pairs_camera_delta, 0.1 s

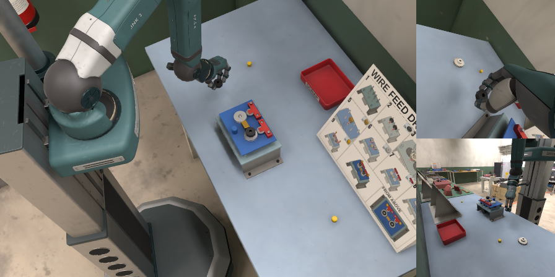R 31 -182 1466, 14 48 86, 63 -72 30, 22, tips 15 26 124, 24 63 125, 6 64 126. Base. Camera 2138, -12 -50 -86

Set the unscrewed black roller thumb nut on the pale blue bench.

position x=-12 y=-5 z=+53 rotation rx=-0.5 ry=-2.0 rz=-3.4 grip=-15 thumb thumb_x=+1 thumb_y=+12 thumb_z=-3 index index_x=-1 index_y=-6 index_z=-2 middle middle_x=+0 middle_y=-7 middle_z=-2 | base forward=+0 left=+0 turn_left=+0.0
